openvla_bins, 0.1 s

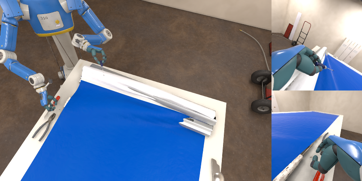R -553 113 1235, 53 52 67, -17 84 -52, 5, tips 18 32 107, 18 61 108, 6 44 74. L -231 -188 1180, 30 94 -16, -94 27 -20, 7, tips 15 -36 124, 24 -58 124, 6 -58 125. Base. Camera 1161, 4 -52 -85

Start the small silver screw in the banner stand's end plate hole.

128 130 129 128 120 116 12 128 128 128 128 128 128 128 128 128 128 128 128 128 128 128 0 128 128 128 128 128 128 128 128 128 128 128 128
